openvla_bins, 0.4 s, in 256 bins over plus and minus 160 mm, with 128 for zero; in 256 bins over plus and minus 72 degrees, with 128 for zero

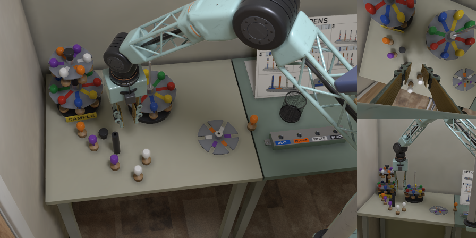R -171 -3 1642, -4 54 84, 94 -26 22, 38. Camera 2296, 5 -57 -82

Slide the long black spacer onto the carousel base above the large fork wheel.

100 147 111 125 138 140 55
